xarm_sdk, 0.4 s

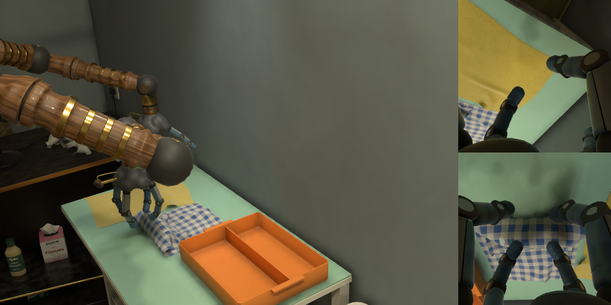R 469 -12 91, 1 0 -100, 73 69 0, 72, tips 0 -51 179, 40 0 179, 0 41 179, -40 0 179. L 681 334 109, 0 -1 -100, 29 96 -1, 53, tips 0 37 179, 146 0 157, 0 -36 179, -146 0 157. Base. Camera 31 -1411 900, 44 80 -40, 86 -51 -7
right.set_servo_cartesian([468.9, -12.1, 90.6, 179.8, 0.3, 133.4])
right.set_gripper_position(315)
right.move_thumb(0.0, -50.9, 179.1)
right.move_index(39.9, 0.1, 179.1)
right.move_middle(0.1, 41.2, 179.4)
right.move_ring(-40.1, 0.1, 179.3)
left.set_servo_cartesian([680.9, 334.4, 108.8, -179.7, 0.1, 162.8])
left.set_gripper_position(233)
left.move_thumb(0.0, 36.7, 179.0)
left.move_index(145.7, -0.2, 157.3)
left.move_middle(0.4, -36.4, 178.8)
left.move_ring(-145.6, 0.0, 157.4)
base.move(0.0, 0.0, 0.0)

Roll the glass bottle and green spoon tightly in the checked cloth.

right.set_servo_cartesian([466.1, -11.4, 84.9, 179.8, 0.3, 133.4])
right.set_gripper_position(208)
right.move_thumb(0.0, -37.3, 177.2)
right.move_index(26.9, 0.1, 176.1)
right.move_middle(0.1, 27.1, 176.3)
right.move_ring(-26.2, 0.1, 176.2)
left.set_servo_cartesian([680.9, 334.6, 108.7, -179.6, 0.1, 162.9])
left.set_gripper_position(232)
left.move_thumb(0.0, 36.0, 179.0)
left.move_index(145.4, -0.2, 157.5)
left.move_middle(0.4, -36.6, 178.8)
left.move_ring(-145.4, 0.0, 157.5)
base.move(-0.1, -0.1, 0.0)
